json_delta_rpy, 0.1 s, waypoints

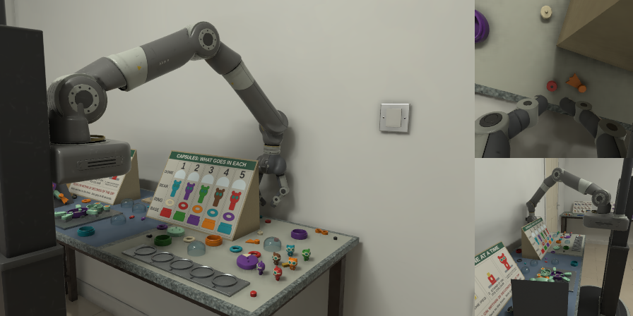R 700 -105 82, -1 4 -100, -34 94 5, 16, tips 0 -21 176, 30 122 160, 0 18 178, -30 124 157. Base. Camera -376 -929 441, 73 67 -15, 67 -74 1

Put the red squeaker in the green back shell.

{"arm": {"position": {"x": -0.9, "y": 0.6, "z": -16.0}, "thumb": {"thumb_x": 0.0, "thumb_y": -0.1, "thumb_z": -0.1}, "index": {"index_x": 0.0, "index_y": 4.2, "index_z": -4.2}, "middle": {"middle_x": 0.0, "middle_y": 0.7, "middle_z": -0.1}, "ring": {"ring_x": 0.0, "ring_y": 0.1, "ring_z": -0.1}}, "base": {"forward": 0.8, "left": 0.0, "turn_left": 0.0}}
